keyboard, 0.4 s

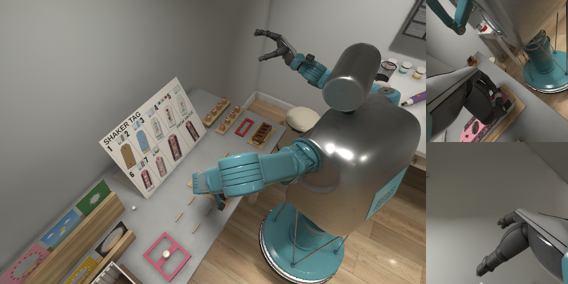R 173 552 885, -100 -5 -7, -5 -33 94, 96, tips 15 -12 123, 21 106 124, 4 106 125. L 50 947 488, 0 100 0, -68 0 -73, 4, tips 18 -33 106, 18 -59 108, 6 -44 65. Base. Camera 975, 0 79 62, 100 0 0

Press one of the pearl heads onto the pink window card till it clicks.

L> f6 x3
